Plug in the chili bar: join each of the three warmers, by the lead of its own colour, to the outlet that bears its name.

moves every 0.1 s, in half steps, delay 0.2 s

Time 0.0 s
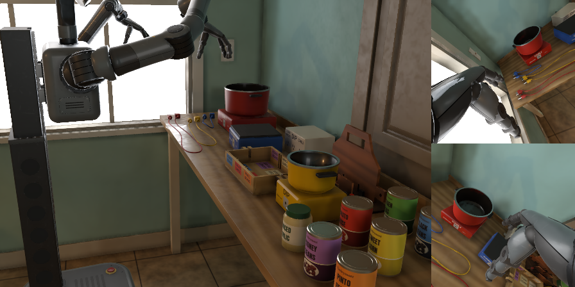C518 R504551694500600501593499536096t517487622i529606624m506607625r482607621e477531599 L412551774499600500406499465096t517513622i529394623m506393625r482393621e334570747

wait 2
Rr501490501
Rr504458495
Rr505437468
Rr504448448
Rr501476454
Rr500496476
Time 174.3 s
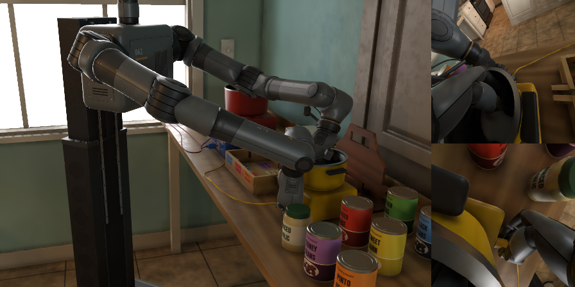C518 R559635528497563578492577437017t510530622i525563626m506565626r486543556e479555493 L576619538506599515563485576000t514463625i524451624m506456575r487460567e536565616

R500500500t503492500i501509499m500507499r500499504 L509470507t502495499i500501500
Rt506490502r500499505 L511444506t502494498i500503499r500500499
R498496501t506493502m500503500r500499505 L514424507t502494498i500504498m500500499
R499492503t504498501i500502500r500499505 L512412508t502492498i500506498m500500498r500500498e516462508
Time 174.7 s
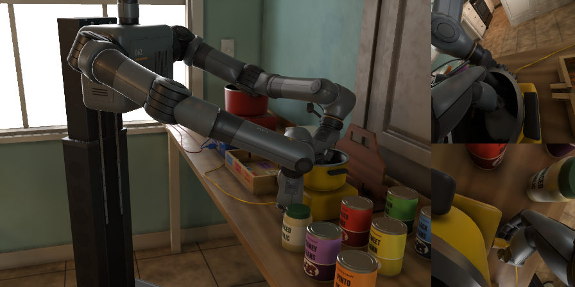C518 R559635527497563578492577437030t512524622i526570624m506571624r487542559e479555493 L578613539507599515563484576000t516460624i524449625m506456575r487460567e538562617

R493486499497500499500t502501500r500499505 L511412506500496500500t503484495i499514494m500500497r500500497e518458508
R485476495492498497500t501502500r500499504 L513420505501492502500t503482493i499517492m500500497r500500497
R474470489485494491500i500499500 L518436506502482504500t502495499i500504499m500500497r500500497
R462466488477492486500r500500501 L522460506502468506500t502498499i500501500m500500497
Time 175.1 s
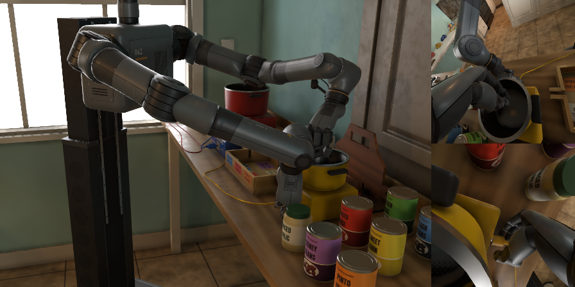C518 R557631527497566575494575434033t516522623i526572624m506571625r487540566e478552490 L581593540506599516560484579000t514457623i524451624m506456572r487460563e541554618

R460468488466488482500 L529484507501458508500t502500499i500499500m500500499
R463474489461486479500 L534500509499452509500t502501499i500499500m500500502r500500502
R472478495458486477500 L539510510499448509500t502497499i500502499m500500503r500500503
R478484499456486477500 L540512512501446508500t502495499i500504499m500500501r500500501
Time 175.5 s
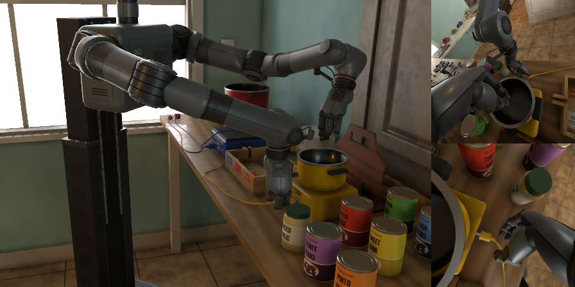C518 R550626524502581559508559419032t517522623i526571624m506571625r487540566e472540481 L586590542496598517537486592000t515459623i524449625m506456570r487460562e542552620

R483488501456484477500 L538510512501446508500m500500499r500500499
R485490500456484477500 L538508512501444508500m500500498r500499498
R487488501458486478500 L537508511501446508500t501498499i500502499
R488490503462488481500 L537510511499446509500t501499499i500501499m500501500r500500501
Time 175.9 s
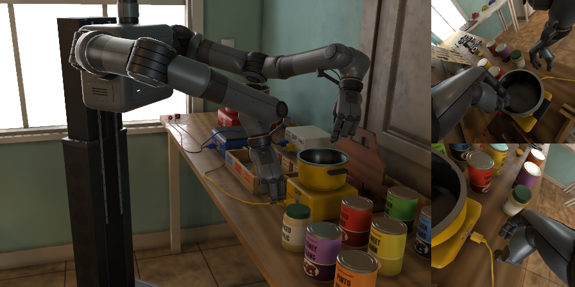C518 R546623523514595527527523406032t517523623i526571624m506571625r487540566e473530482 L595592544482597513493485599000t515458623i524449625m506456571r487459563e542554623

R489494500470490485500 L535510511499448509500m500500502
R494496500480494489500 L531508511501452508500i500499500r500501502
R497498499489496494500 L525506509500462506500m500500502
L517504504502474504500
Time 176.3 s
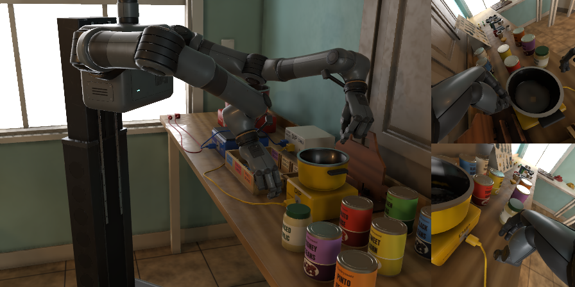C518 R545622522523597510534501406032t517523623i526571624m506571625r487540566e477526486 L602594546472596505458483589000t514461623i524452624m506456572r487460564e542556626

R497500499 L510502502501486502500
hold
hold
hold
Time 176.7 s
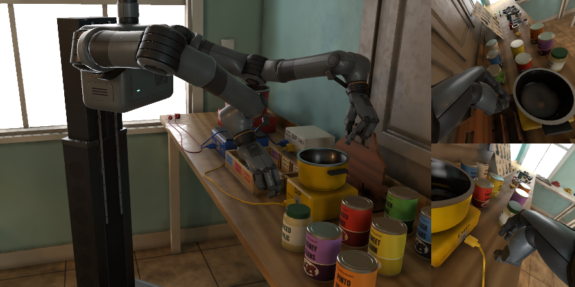C518 R544622522523597509535500406032t517523623i526571624m506571625r487540566e477526486 L604594547470595502451483585000t514461623i524452624m506457573r487460565e542556626

hold
Lt501497499
L497500499i500498500
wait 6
Li500497500
hold
hold
hold
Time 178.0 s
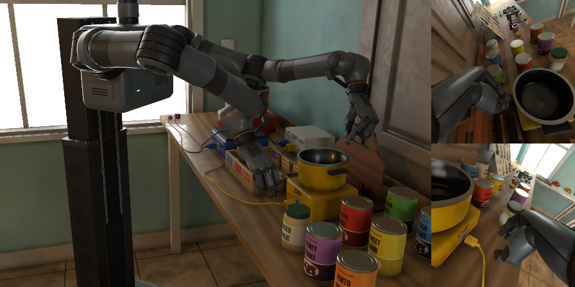C518 R544622522523597509535500406032t517523623i526571624m506571625r487540566e477526486 L604594547470595502451483585000t514461623i524452624m506457572r487460564e542557626

Lm500500499
hold
hold
hold
Lt501497499
hold
hold
Lr500500499
hold
hold
hold
hold
hold
Lm500500499
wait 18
Lt500498499
hold
hold
Lt501497499r500499499
Li500498500m500500499
hold
Lt501497499r500500499
hold
hold
hold
hold
Lm500500499
hold
hold
hold
hold
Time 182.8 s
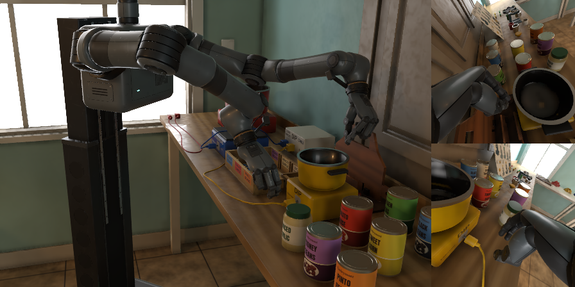C518 R544622522523597509535500406032t517523623i526571624m506571625r487540566e477526486 L604594547470595502451483585000t514461622i524452624m506457569r487459562e542557626

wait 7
Lt502494498i500498500
Lt514494498i502477505m500501508r500501501
Lt535480490i505447501m500490536r501502518
Lt545468477i508420483m500447555r499477550
Lt535458465i508425467m500401532r494426551
Lt510456461i505455472m500407501r491397515
Lt494468472i502481483m500445481r492418486
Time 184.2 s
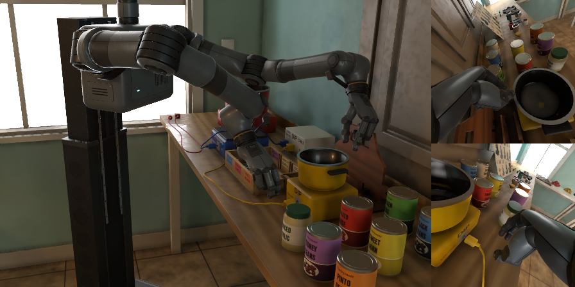C518 R544622522523597509535500406032t517523623i526571624m506571625r487540566e477526486 L604594547470595502451483585021t561431602i531377615m506409627r486439612e542557626

Lt493484487i500496496m500484488
Lt495498499i499510509m500506504r499493494
Lt499514509i495542526m500545517r502522514
Lt491528513i492574527m500587498r507573515
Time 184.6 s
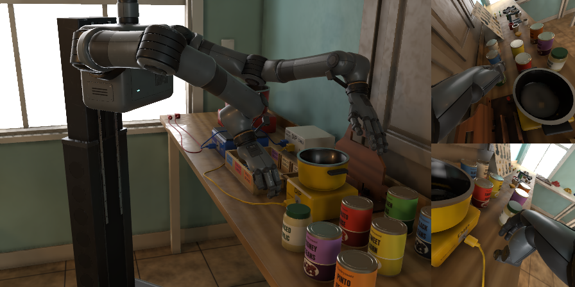C518 R544622522523597509535500406032t517523623i526571624m506571625r487540566e477526486 L604594547470595502451483585025t558400575i533361602m506356610r478358599e542557626

Lt479539509i493575514m500585466r508596480
Lt469542499m500554451r506573453
Lr502531456
Lt487516496
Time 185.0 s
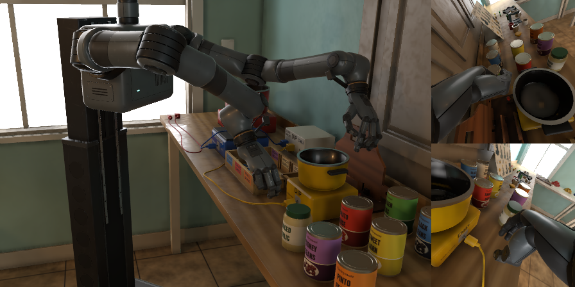C518 R544622522523597509535500406032t517523623i526571624m506571625r487540566e477526486 L604594547470595502451483585000t544432587i525436628m506448598r486446602e542557626

Lt492506494i500497501m500501496r500501494
L499502498t490506494i501492503r500500496
L504512494497496499500t491506496
L510524487495494498500t492504494i501488504
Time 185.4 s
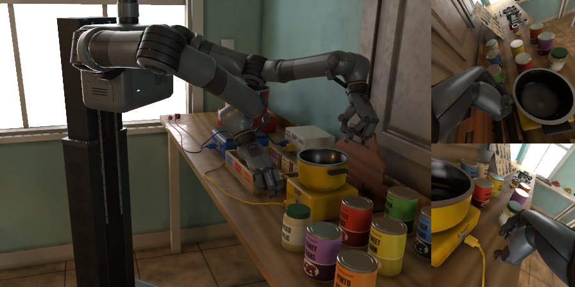C518 R544622522523597509535500406032t517523623i526571624m506571625r487540566e477526486 L604595547470595502451483585000t535453587i523462620m506456576r487460568e542557626

L516540482492492497500t492505495
L520550481492490497500t492505494i501486506
L515556485493492499500t493506495i501485506
L509558490495496498500t493506495
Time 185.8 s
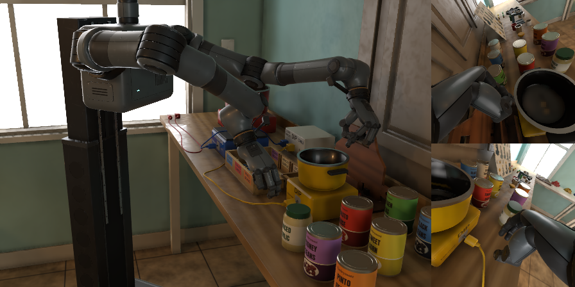C518 R544622522523597509535500406032t517523623i526571624m506571625r487540566e477526486 L606601544472596497447487583000t534455586i523464619m506456575r487460567e540559623

L502558495
L502556499t494506495i501483506
L500554500
L500552500i501482507
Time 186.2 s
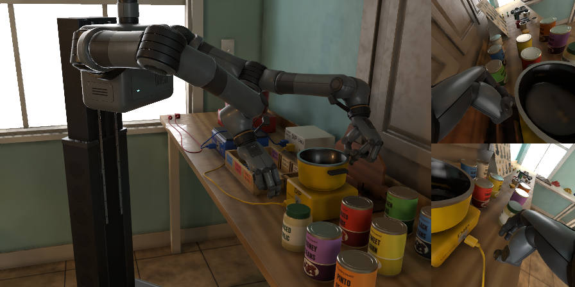C518 R544622522523597509535500406032t517523623i526571624m506571625r487540566e477526486 L608615541473596494445490583000t535456585i523465619m506456575r487460567e538563620

L500544500t495505495
L500534500
L500528500
L500526500
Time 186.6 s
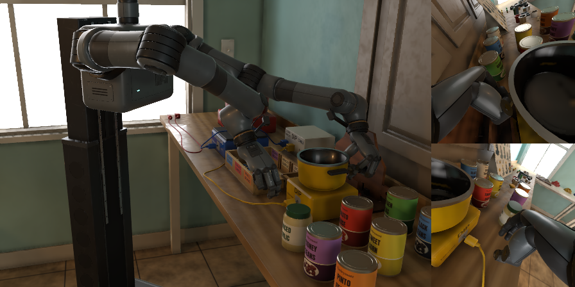C518 R544622522523597509535500406032t517523623i526571624m506571625r487540566e477526486 L608624541473596494444490583000t535457585i522465618m506456575r487460567e537564616

L497522499
L498520501t495504496
L496514500500498500500t494505495
L488512498t494505494
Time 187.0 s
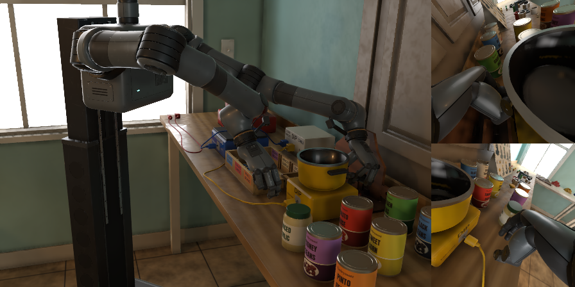C518 R544622522523597509535500406032t517523623i526571624m506571625r487540566e477526486 L608629541473596494444490583000t535457585i522465618m506456575r487460567e536564613

L484514498499500503500t494503496e500516522
L483514496t495501497i500497501e499512522
L481514495t496500497i500499500e498518520
L480506493498500501500t496499497
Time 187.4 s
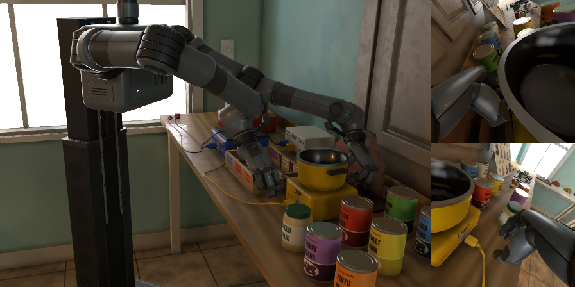C518 R545622522523597509535500406032t517523623i526571624m506571625r487540566e477526486 L606630541471596493444489582000t528459581i524450625m506456575r487460567e536566616

L477504492t497498497i500501500
L475504491499500503500t499498498i500502499
L470506491497502503500t501499499
L467508488496504506500
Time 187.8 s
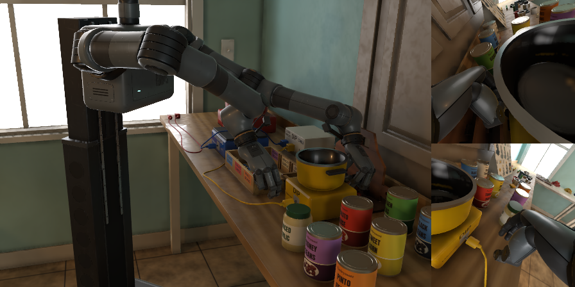C518 R545622523523597509535500406032t517523623i526571624m506571625r487540566e477526486 L604631541471595492443490582000t523457581i524450625m506456575r487460567e535568620

L463508485496504506500i500505498
L463504485495504504500t501499499i499508498
L460506487494504507500t500499499i499509497
L457506485494504507500
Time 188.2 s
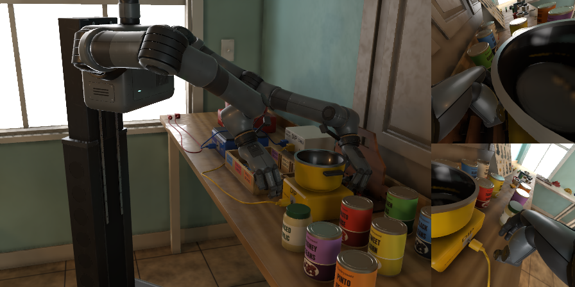C518 R545622523522597509535500406032t517523623i526571624m506571625r487540566e477526486 L602632540470595489444491582000t524457581i524448625m506456575r487460567e535571622

L457508485494506507500i499512496
L457510485496506506500
L460508488496506506500i499513495
L464508491i499511496
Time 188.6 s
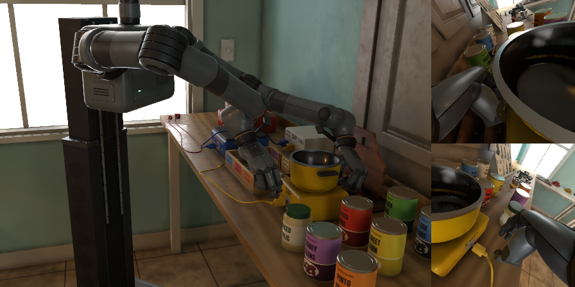C518 R545622522522597509535500406032t517523623i526571624m506571625r487540566e477526486 L598633539468593486445494583000t524456581i524449625m506456575r487460567e534573625

L469506493i499511496
Li499511496
Li499510496
hold
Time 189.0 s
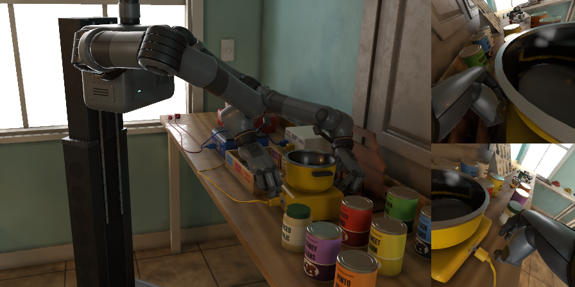C518 R545622522523597509535500406032t517523623i526571624m506571625r487540566e477526486 L596633538466593485446494584000t524456581i524451624m506456575r487460567e533575625

R498498501 L481504497t500499500
Li499509496
hold
L489502500
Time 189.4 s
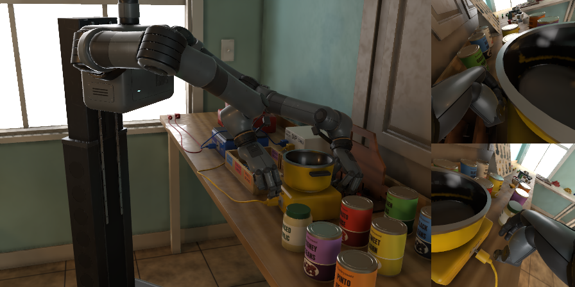C518 R545622522523597509535500406032t517523623i526571624m506571625r487540566e477526486 L594633538466593485446494584000t524457581i523453624m506456575r487460567e533575625

hold
L491500499i499507497
hold
Li500505498
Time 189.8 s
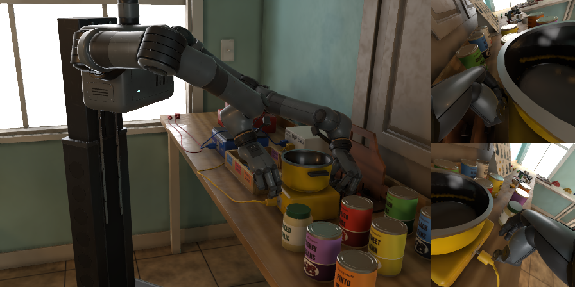C518 R545622522523597509535500406032t517523623i526571624m506571625r487540566e477526486 L594634538466593485447494584000t524456581i523456622m506456575r487460567e533575625

Li500504498
R497500499 L495500498
R498500501500502500500
R498504505500504500500 Li500504498
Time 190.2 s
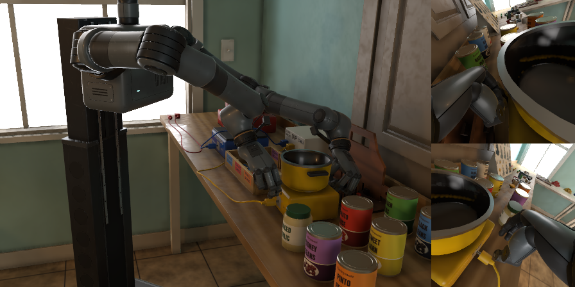C518 R545622522523597509535500406032t517523623i526571624m506571625r487540566e477526486 L593634538465593485447493584000t523457581i523455623m506456575r487460567e533575626

R499508513500506500500
R500514520499510498500 L498500501
R500518526499512498500 Li500503499
R500522526500512500500 L499500503
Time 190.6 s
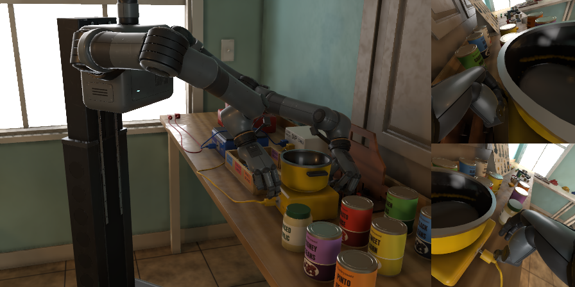C518 R545623525523597507530500405032t517523623i526571624m506571625r487540566e480528489 L593634538465593485447493584000t523457581i523455623m506456575r487460567e533575626

R500524522500512500500
R500528515500508500500 Li500502499
R498528510500504500500 L498500501i500501499
R500522504
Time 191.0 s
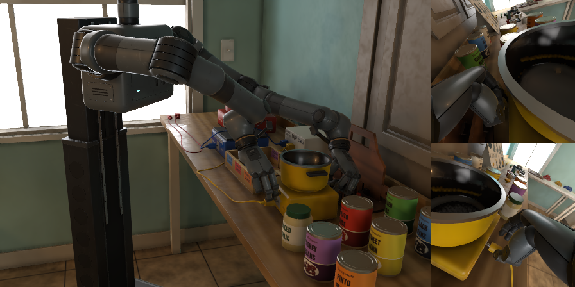C518 R545629529524597505522500403032t517523623i526571624m506571625r487540566e484534494 L593634538465593485447493584000t524457581i523455623m506456575r487460567e533575626

R500518500 L499498503
R500512500 L499498503i500501500
R498508501
hold
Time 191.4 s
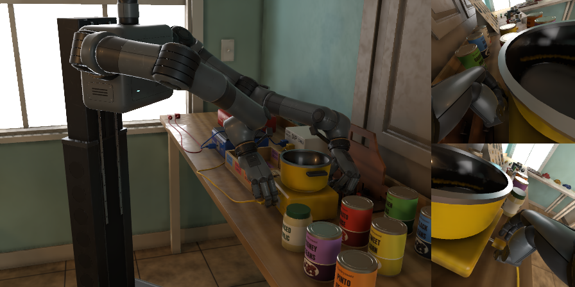C518 R545633530524597505522500402032t517523623i526571624m506571625r487540566e484536495 L593634539465593485447493584000t524457581i523454623m506456575r487460567e533576627

hold
Li500501500
hold
Rt500504500i500496500m500495500 Li500500499
Li500499500
Rt500504500i500496500m500495500 Li500502499
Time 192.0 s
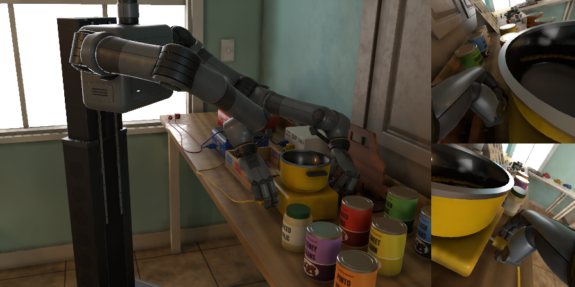C518 R545634530524597505522500402030t517523623i526570624m506570625r487540566e485537495 L593634539465593485447493584000t524456581i523454623m506456575r487460567e533576627

Rt500504500i500496500m500495500 Li500501500
Ri500496500m500495500
Rt500503500i500496500m500495500 Li500499500
Rt500499500i500496500m500501500 Li500501500
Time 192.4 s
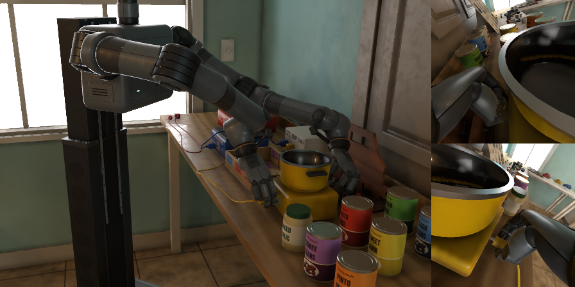C518 R545633530524597505522500402021t517528623i525565624m506565625r487540566e485537495 L593634539465593485447493584000t524456581i523455623m506456575r487460567e533576627

Ri500499500m500499499 Li500500501
Rt502519494i499492497m500490495r500500499 Li500499501
Rt505539483i499482493m500480491r500500497 Li500499500
Rt505540482i498481492m500480491
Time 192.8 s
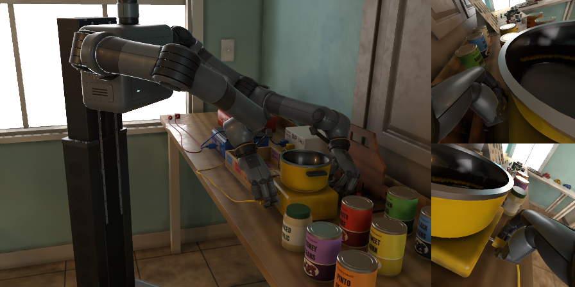C518 R545633530524597505522500402019t517527623i525563625m506563624r487540566e485537495 L593634539465593485447493584000t524456581i523453624m506456575r487460567e533576627

Rt505538482i498480492m500480491r500500497
Rt506539480i498479491m500479489r500500497
Li500501500
Rt506542477i498477490m500477487r500500497
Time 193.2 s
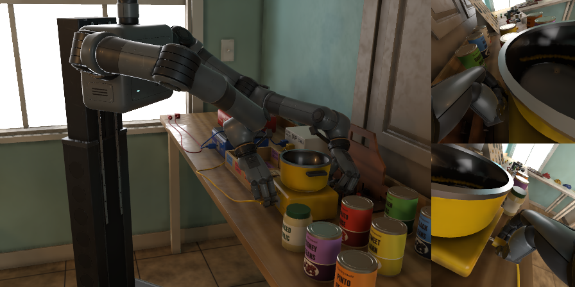C518 R545633530524597505522500402014t517531623i525562624m506562624r487541563e485537495 L593634539465593485447493584000t524456581i523453623m506456575r487460567e533576627

Rt506542476
Rt507545474i498475489m500475486r500501497
R502500499500502500500t509549469i498472487m500473484 Li500501500
R503500501498504501500i498472486r500501498 L496500500
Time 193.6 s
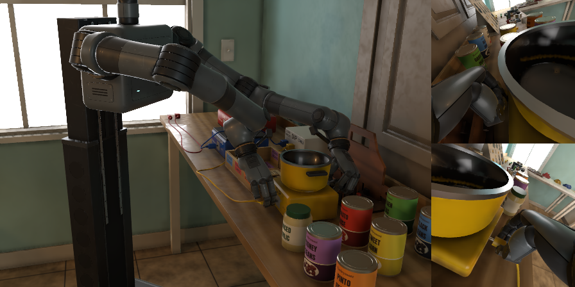C518 R545633530524597505522500402013t517532623i525562624m506562624r487541559e485537495 L593634539465593485447493584000t524456581i523453624m506456575r487460567e533576627

R506500504499506503500r500501498 L495500498
R509500505499508503500 L493500499
R510500504501508502500 L492500497
R511500506500508500500 L490502496
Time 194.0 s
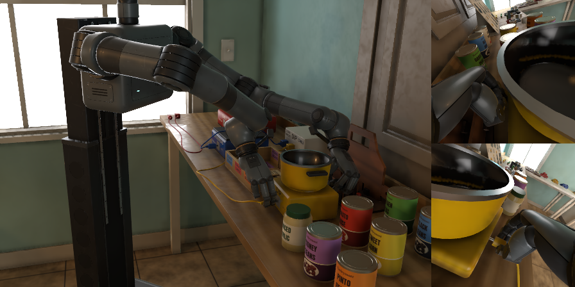C518 R545633530523597504518500402013t516532623i525561624m506562624r487542557e486538497 L593633539465593485447493584000t524456581i524452624m506456575r487460567e532576627

R513500505500508500500 L487502495
R516498506500508500500 L484502494i500503499
R515500505500506500500t512549468i498474487m500472483r500501500 L484502492
R513500505 Li500505498
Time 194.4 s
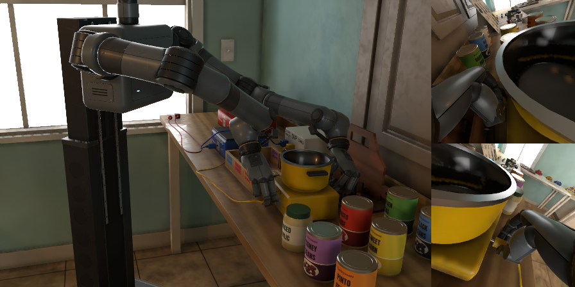C518 R546633530521598502511499401013t514532623i525561624m506562624r486542556e487539499 L593633539466593485446494584000t524456581i524450625m506456575r487460567e532576628

Rt512549468i498475488m500473484 Li499506498
hold
Li499509497
hold
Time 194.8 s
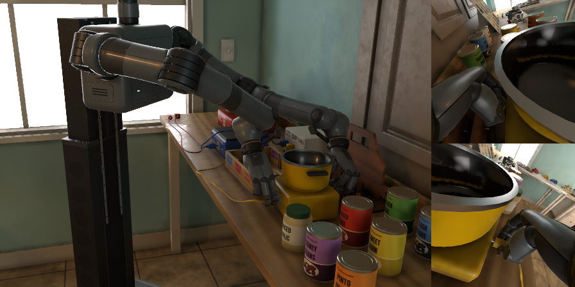C518 R546633531520598501509499400013t513532622i525561624m506562625r486543556e487539499 L593633539467593485446494584000t524456581i524448625m506456575r487460567e532576628

Li499510496
R509500501500500500500 Li499510496
R512498502501502502500 L479504491i499511496
R512496504501502502500 L476504490i499512495
R513496501500494500500 L475504491i499513495
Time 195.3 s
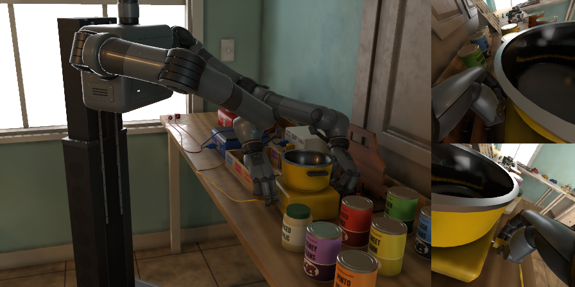C518 R547633531518598501507500400013t513532622i525560624m506562625r486543556e487539500 L593633539467593485445494584000t524456581i524449625m506456575r487460567e532576628

R515498500501488497500 L474504489
R514498498502488495500 L472504490
R515500500501492491500 L470504486i499514494
R516502502500500489500
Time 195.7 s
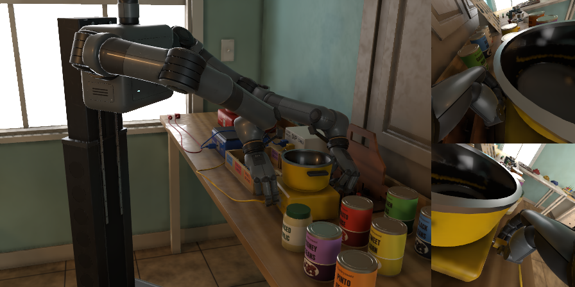C518 R547633531519598502512500401013t513532622i525560624m506562625r486543556e487539499 L593633540467593485445494583000t524456581i524449625m506456575r487460567e532577629

R516504506502508490500 L468504485i499515494
R515504509501514493500
R515502509501514497500
R515500509501510502500 Li499517493
